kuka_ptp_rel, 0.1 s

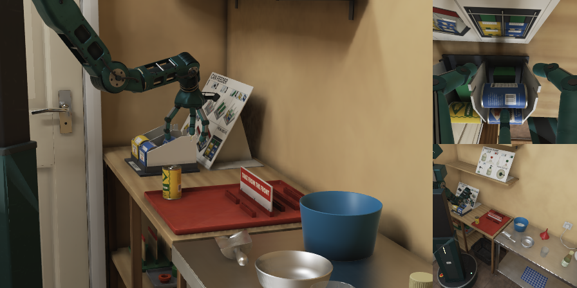R joints 22 30 71 29 -73 135, 575 -137 111, -1 3 -100, -93 -38 0, 104, tips 0 -57 152, 49 28 152, -58 33 153. Torso joints 821. Base. Camera -1314 -1400 587, 83 51 -22, 52 -85 1

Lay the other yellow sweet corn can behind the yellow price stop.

PTP_REL {A1 0.42, A2 -0.30, A3 3.57, A4 -0.36, A5 -2.77, A6 1.61}
GRIP(98.5)
SET_thumb({thumb_x 0.0, thumb_y 4.4, thumb_z 0.1})
SET_index({index_x -2.2, index_y -1.6, index_z 0.0})
SET_middle({middle_x 2.1, middle_y -1.0, middle_z 0.0})
